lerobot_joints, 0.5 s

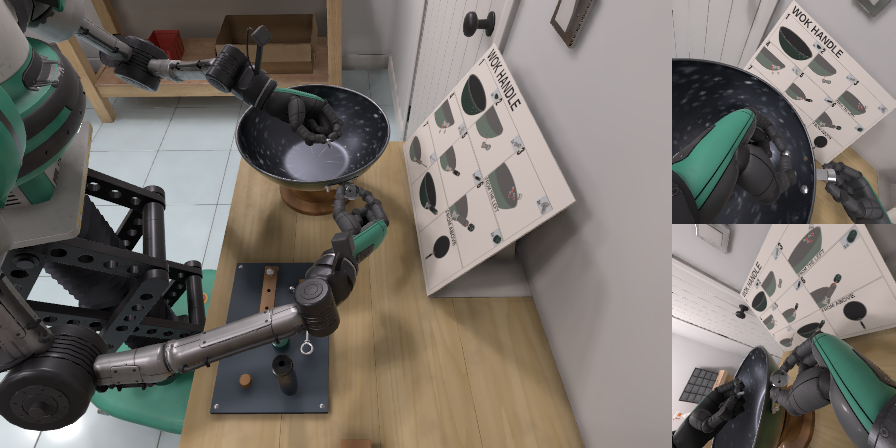R joints 3 26 4 97 101 -54 26, 496 -174 155, 4 100 0, 97 -3 -24, 11, tips 15 29 125, 15 64 125, 7 45 63, -10 43 56, -22 42 51. L joints 29 25 -48 117 12 -57 116, 489 -64 176, 24 -87 -43, -88 -38 28, 1, tips 18 -35 106, 18 -57 108, 6 -44 64, -10 -41 57, -22 -41 52. Torso joints 304. Base. Camera 341 -603 646, 17 60 -78, 96 -29 -1
{"right_j1.pos": 2.9, "right_j2.pos": 26.0, "right_j3.pos": 3.5, "right_j4.pos": 97.0, "right_j5.pos": 100.6, "right_j6.pos": -54.0, "right_j7.pos": 26.3, "right_grip.pos": 11, "right_thumb_x.pos": 15.2, "right_thumb_y.pos": 28.8, "right_thumb_z.pos": 124.5, "right_index_x.pos": 15.2, "right_index_y.pos": 63.9, "right_index_z.pos": 125.4, "right_middle_x.pos": 6.7, "right_middle_y.pos": 44.9, "right_middle_z.pos": 63.0, "right_ring_x.pos": -10.5, "right_ring_y.pos": 42.8, "right_ring_z.pos": 55.8, "right_little_x.pos": -21.9, "right_little_y.pos": 41.8, "right_little_z.pos": 51.0, "left_j1.pos": 28.7, "left_j2.pos": 25.4, "left_j3.pos": -47.5, "left_j4.pos": 117.1, "left_j5.pos": 12.2, "left_j6.pos": -57.5, "left_j7.pos": 115.8, "left_grip.pos": 1, "left_thumb_x.pos": 18.1, "left_thumb_y.pos": -34.9, "left_thumb_z.pos": 106.2, "left_index_x.pos": 18.4, "left_index_y.pos": -57.0, "left_index_z.pos": 108.1, "left_middle_x.pos": 6.1, "left_middle_y.pos": -44.4, "left_middle_z.pos": 64.4, "left_ring_x.pos": -9.8, "left_ring_y.pos": -41.4, "left_ring_z.pos": 57.4, "left_little_x.pos": -21.8, "left_little_y.pos": -41.4, "left_little_z.pos": 51.9, "t1.pos": 303.9, "forward.pos": 0.0, "left.pos": 0.0, "turn_left.pos": 0.0}

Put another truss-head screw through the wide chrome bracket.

{"right_j1.pos": 3.0, "right_j2.pos": 26.0, "right_j3.pos": 3.5, "right_j4.pos": 96.9, "right_j5.pos": 100.6, "right_j6.pos": -54.0, "right_j7.pos": 26.3, "right_grip.pos": 0, "right_thumb_x.pos": 18.9, "right_thumb_y.pos": 65.8, "right_thumb_z.pos": 108.6, "right_index_x.pos": 22.4, "right_index_y.pos": 27.5, "right_index_z.pos": 107.0, "right_middle_x.pos": 6.7, "right_middle_y.pos": 45.0, "right_middle_z.pos": 63.0, "right_ring_x.pos": -10.7, "right_ring_y.pos": 43.1, "right_ring_z.pos": 55.4, "right_little_x.pos": -21.3, "right_little_y.pos": 40.9, "right_little_z.pos": 51.8, "left_j1.pos": 31.0, "left_j2.pos": 18.6, "left_j3.pos": -51.0, "left_j4.pos": 106.8, "left_j5.pos": 7.8, "left_j6.pos": -53.6, "left_j7.pos": 116.6, "left_grip.pos": 0, "left_thumb_x.pos": 18.4, "left_thumb_y.pos": -38.0, "left_thumb_z.pos": 104.8, "left_index_x.pos": 19.0, "left_index_y.pos": -53.8, "left_index_z.pos": 106.5, "left_middle_x.pos": 6.1, "left_middle_y.pos": -44.7, "left_middle_z.pos": 65.2, "left_ring_x.pos": -9.9, "left_ring_y.pos": -40.8, "left_ring_z.pos": 57.9, "left_little_x.pos": -21.2, "left_little_y.pos": -40.7, "left_little_z.pos": 52.4, "t1.pos": 303.9, "forward.pos": 0.0, "left.pos": 0.2, "turn_left.pos": 0.0}
